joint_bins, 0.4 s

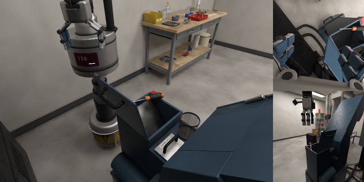R joints -17 22 103 0 55 17, 464 133 1260, 0 0 -100, 0 100 0, 120. Torso joints 272. Camera 1033 359 1485, -79 -4 -61, -4 100 -2

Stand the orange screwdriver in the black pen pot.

111 136 129 128 119 112 170 128
